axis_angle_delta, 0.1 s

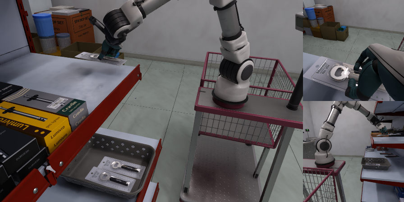R 506 -661 457, 2 -53 -85, -100 -2 -1, 13, tips 18 27 107, 18 65 108, 6 45 62, -10 43 55. Camera 1274 -228 768, -82 -23 -52, -28 96 2

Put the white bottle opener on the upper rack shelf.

position: 3.6 -1.1 -1.4; rotation: 0.84 -0.14 -0.52 2.3; gripper: 0.0; thumb: 0.0 0.8 -0.4; index: 0.0 -0.8 -0.4; middle: 0.0 0.0 0.0; ring: 0.0 0.0 0.0
